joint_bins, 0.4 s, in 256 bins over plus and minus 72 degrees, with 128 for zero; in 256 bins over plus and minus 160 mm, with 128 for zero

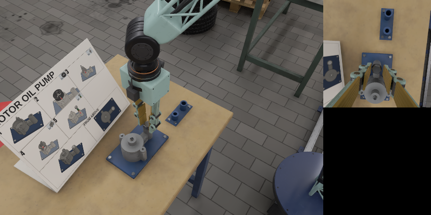R joints 53 49 88 0 43 131, 553 -701 96, 0 0 -100, 7 100 0, 37. Torso joints 153. Camera 978 -331 862, -51 -37 -77, -60 80 0

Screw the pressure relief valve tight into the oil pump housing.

128 128 128 128 128 66 54 128
